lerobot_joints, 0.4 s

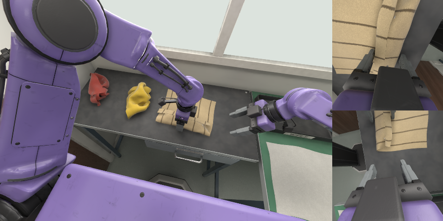R joints 117 78 58 126 -44 -71 -32, 405 -196 879, 1 53 -85, 100 -1 0, 70. L joints 140 -9 36 107 -16 -44 -28, 411 6 816, 0 1 -100, -100 9 0, 73. Torso joints 658. Base. Head 12 58. Camera 117 14 1359, 52 11 -85, 21 -98 0
{"right_j1.pos": 117.3, "right_j2.pos": 78.2, "right_j3.pos": 58.1, "right_j4.pos": 125.9, "right_j5.pos": -44.2, "right_j6.pos": -71.3, "right_j7.pos": -31.7, "right_grip.pos": 75, "left_j1.pos": 139.6, "left_j2.pos": -9.3, "left_j3.pos": 35.7, "left_j4.pos": 106.9, "left_j5.pos": -15.8, "left_j6.pos": -44.3, "left_j7.pos": -28.1, "left_grip.pos": 78, "t1.pos": 657.6, "forward.pos": 0.0, "left.pos": 0.0, "turn_left.pos": 0.0, "pan.pos": 12.1, "tilt.pos": 58.1}

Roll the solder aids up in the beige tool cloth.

{"right_j1.pos": 117.3, "right_j2.pos": 78.2, "right_j3.pos": 58.1, "right_j4.pos": 125.9, "right_j5.pos": -44.2, "right_j6.pos": -71.3, "right_j7.pos": -31.7, "right_grip.pos": 75, "left_j1.pos": 140.3, "left_j2.pos": -9.3, "left_j3.pos": 35.9, "left_j4.pos": 108.1, "left_j5.pos": -15.8, "left_j6.pos": -43.7, "left_j7.pos": -27.8, "left_grip.pos": 71, "t1.pos": 657.5, "forward.pos": 0.0, "left.pos": 0.0, "turn_left.pos": 0.0, "pan.pos": 12.0, "tilt.pos": 58.0}
